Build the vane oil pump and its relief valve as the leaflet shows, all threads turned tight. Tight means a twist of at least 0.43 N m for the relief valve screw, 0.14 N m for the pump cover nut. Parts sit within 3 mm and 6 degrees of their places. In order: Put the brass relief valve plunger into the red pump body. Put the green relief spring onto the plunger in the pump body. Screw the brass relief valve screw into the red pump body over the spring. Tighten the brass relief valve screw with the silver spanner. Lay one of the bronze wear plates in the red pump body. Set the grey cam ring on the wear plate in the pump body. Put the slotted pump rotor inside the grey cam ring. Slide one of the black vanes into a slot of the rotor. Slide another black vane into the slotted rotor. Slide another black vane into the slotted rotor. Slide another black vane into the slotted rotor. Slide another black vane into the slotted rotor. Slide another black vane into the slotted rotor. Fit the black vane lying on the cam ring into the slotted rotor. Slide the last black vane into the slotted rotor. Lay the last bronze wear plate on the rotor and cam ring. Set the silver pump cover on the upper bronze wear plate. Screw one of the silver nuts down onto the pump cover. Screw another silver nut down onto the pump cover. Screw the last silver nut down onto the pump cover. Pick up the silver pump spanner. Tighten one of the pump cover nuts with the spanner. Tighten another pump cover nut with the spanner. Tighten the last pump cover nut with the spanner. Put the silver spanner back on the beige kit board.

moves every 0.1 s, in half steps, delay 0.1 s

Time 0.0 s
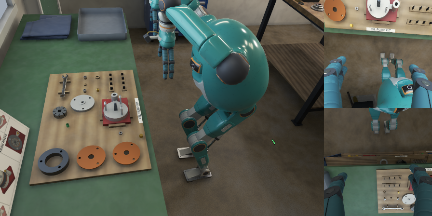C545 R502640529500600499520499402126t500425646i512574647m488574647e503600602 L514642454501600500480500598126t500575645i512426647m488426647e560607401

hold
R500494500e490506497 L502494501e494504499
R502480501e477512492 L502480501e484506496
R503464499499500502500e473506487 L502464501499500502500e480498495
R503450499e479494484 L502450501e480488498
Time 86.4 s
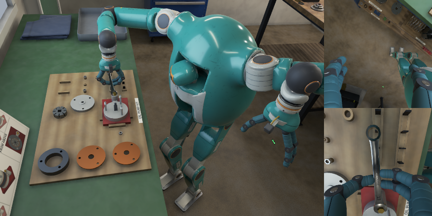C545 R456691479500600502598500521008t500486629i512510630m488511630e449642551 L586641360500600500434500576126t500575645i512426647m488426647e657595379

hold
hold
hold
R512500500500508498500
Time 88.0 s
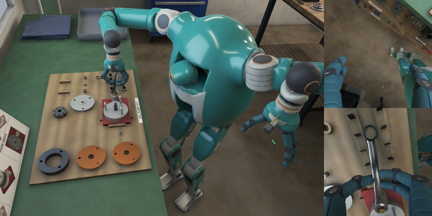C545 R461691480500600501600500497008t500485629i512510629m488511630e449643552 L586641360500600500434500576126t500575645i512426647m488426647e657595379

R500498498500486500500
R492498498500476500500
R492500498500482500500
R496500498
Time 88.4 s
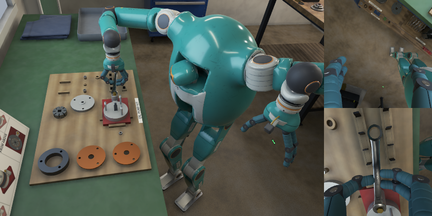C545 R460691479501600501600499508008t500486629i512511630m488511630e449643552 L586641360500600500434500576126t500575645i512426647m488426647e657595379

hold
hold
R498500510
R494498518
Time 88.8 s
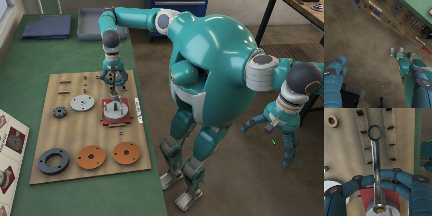C545 R459691480501600501600499509008t500486629i512511630m488511630e449642553 L586641360500600500434500575126t500575645i512426647m488426647e657595379

R494496520
R494490518
R494470514
R492450508500504500500e500474502
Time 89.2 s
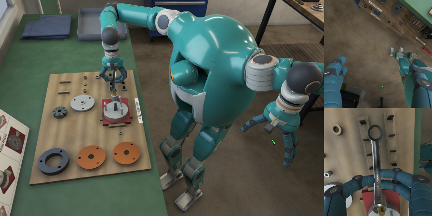C545 R458688484501600501600499509008t500486629i512511630m488511630e451637557 L586641360500600500434500576126t500575645i512426647m488426647e657595379

R484452502500522500500e498478500
R472470500500544500500
R462486500500558500500
R458498500500562498500
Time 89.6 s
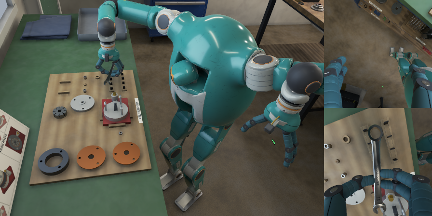C545 R453681484501600501598499481008t500486629i512511630m488511630e451633557 L586641360500600500434500575126t500575645i512426647m488426647e657595379

R456502500500564500500
R456506500500566500500
R456508498500566500500
R456510498500564500500
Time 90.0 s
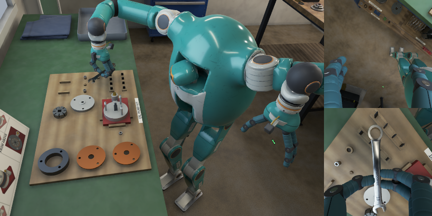C545 R443682484502600500578499438008t500486629i512511630m488511630e451633557 L586641360500600500434500576126t500575645i512426647m488426647e657595379

R456510498500564502500
R456510500500562502500
R458510500498562500500
R456510500498564500500
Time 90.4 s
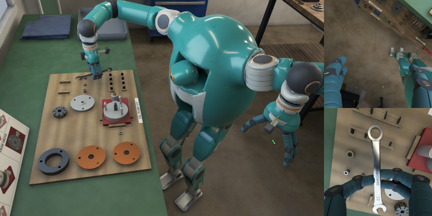C545 R434684484501600499541498409008t500486628i512511630m488511630e450635557 L586641360500600500434500576126t500575645i512426647m488426647e657595379

R456510500500564500500
R458510498500564500500
R458510498500564502500
R456510500500564502500
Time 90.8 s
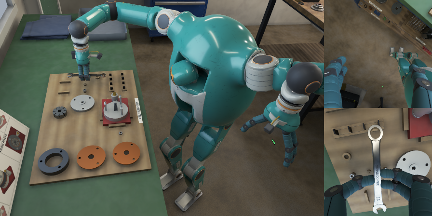C545 R424687484500600498495498400008t500486628i512511630m488511630e449637554 L586641360500600500434500576126t500575645i512426647m488426647e657595379

R456510500500564500500
R458510498500562500500
R458510498500564500500
R458510498500564502500
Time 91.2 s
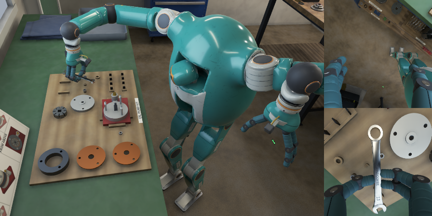C545 R415689483500600498449498414008t500486628i512511630m488511630e448640551 L586641360500600500434500575126t500575645i512426647m488426647e657595379

R458510500500562502500
R456510500500562500500
R456510500500564500500
R458512498500564500500
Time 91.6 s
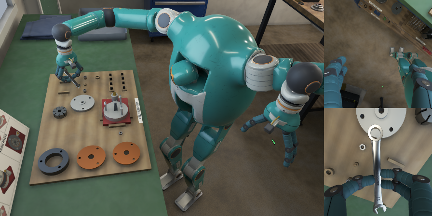C545 R406691483499600498416498446008t500486628i512511630m488511630e446643547 L586641360500600500434500576126t500575645i512426647m488426647e657595379

R460514498500560502500
R466520498500554502500
R478532500500534502500
R490542500
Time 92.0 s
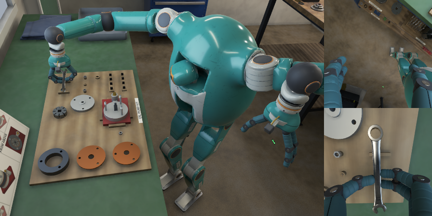C545 R398696483497600499402497481008t500486628i512511630m488511630e445646542 L586641360500600500434500576126t500575645i512426647m488426647e657595379

R498530502
hold
hold
hold
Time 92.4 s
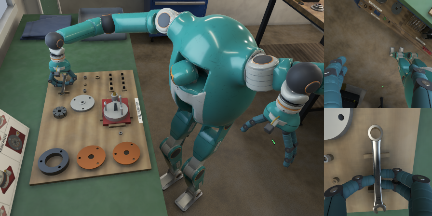C545 R398700483497600499402497481008t500486628i512511630m488511630e446648542 L586641360500600500434500576126t500575645i512426647m488426647e657595379

R500504500
R500510498502500500500
R500512498502500502500
R500510500502500502500
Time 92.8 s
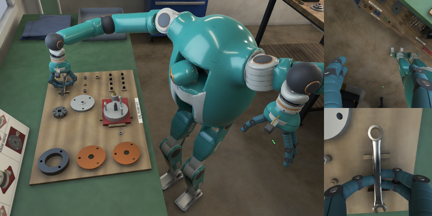C545 R398702483496600500402496481008t500486628i512511630m488511630e446649542 L586641360500600500434500575126t500575645i512426647m488426647e657595379

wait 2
R500500500
hold
Rt500508495i500495498m500493496
Rt500503499i500498500m500498499
